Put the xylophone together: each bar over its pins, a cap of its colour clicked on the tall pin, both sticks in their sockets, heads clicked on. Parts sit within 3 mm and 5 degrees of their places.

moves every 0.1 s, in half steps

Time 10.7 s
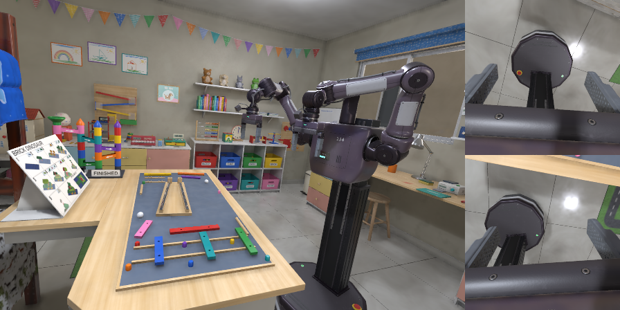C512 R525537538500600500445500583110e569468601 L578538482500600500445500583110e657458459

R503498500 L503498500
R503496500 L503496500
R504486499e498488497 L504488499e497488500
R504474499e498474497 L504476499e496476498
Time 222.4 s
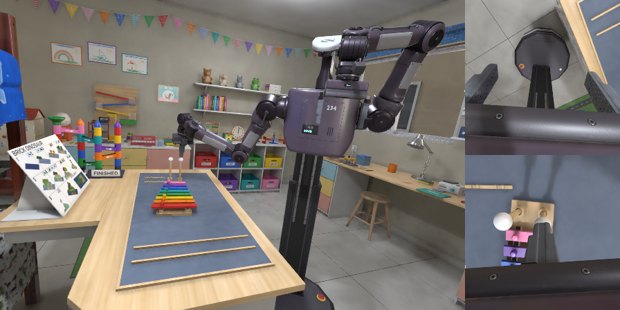C512 R432573568491597520591500541000e517558548 L581505425500600500404500527110e655425459

R507472500502500503500e499514476
R527468492520500517500e549520496
R554472485539502528500e606506541
R573474478547502530500e629472588
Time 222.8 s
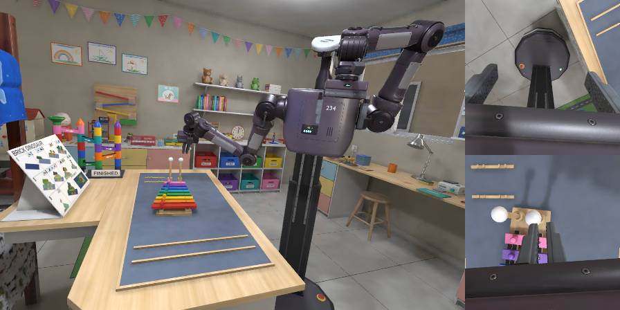C512 R440567565478589540591505541016e528560550 L580505425500600500404500527110e655425459

R582480473548502524500e617432612
R581488471542500513500e575404613
R572494476534500505500e535404589
R551496484524502502500e509428558
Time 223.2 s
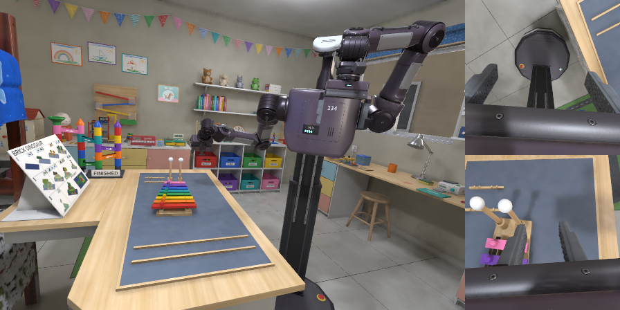C512 R456564560470571564591501542040e546542573 L581505425500600500404500527110e655425459

R532496489515502504500e498450537
R516498495508500501500e498476517
hold
hold
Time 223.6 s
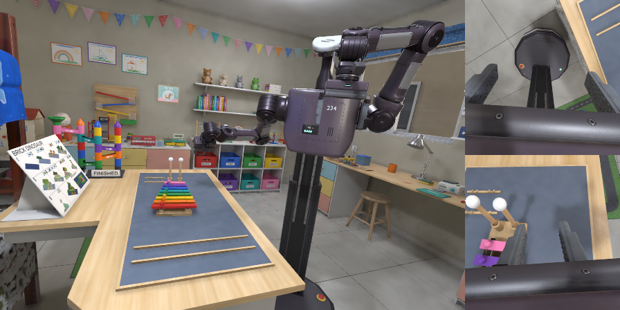C512 R459564558469567568591500542040e546535578 L581505425500600500404500527110e655425459

hold
hold
hold
hold
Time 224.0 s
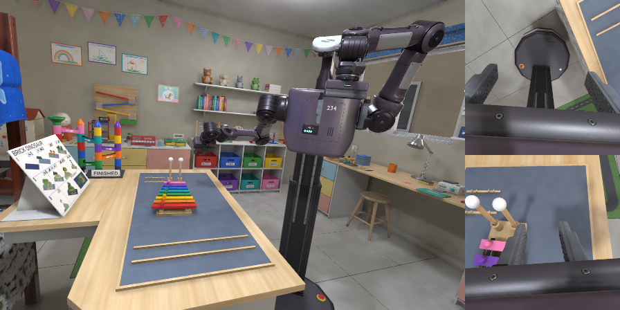C512 R459564558469567568591500541040e546535578 L581505425500600500404500527110e655425459

hold
hold
hold
hold
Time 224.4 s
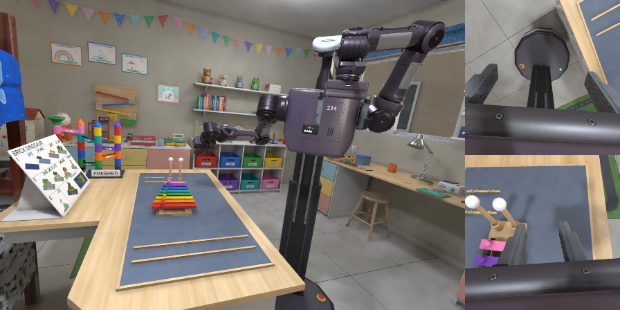C512 R459564558469567568591500541040e546535578 L581505425500600500404500527110e655425459

done
